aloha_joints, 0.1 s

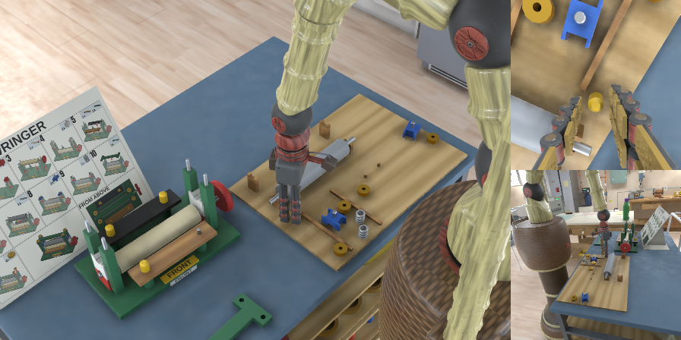R joints -2 24 49 94 0 14 -27, 485 14 903, -1 0 -100, -49 87 0, 32. Torso joints 413. Base. Camera -245 782 2110, 52 -47 -71, -70 -71 -4
[-0.031, 0.411, 0.862, 1.632, -0.008, 0.238, -0.479, 0.24, 0.413, 0.000, 0.000, 0.000]

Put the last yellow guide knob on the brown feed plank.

[-0.030, 0.423, 0.869, 1.626, -0.007, 0.224, -0.481, 0.24, 0.413, 0.000, 0.000, 0.000]
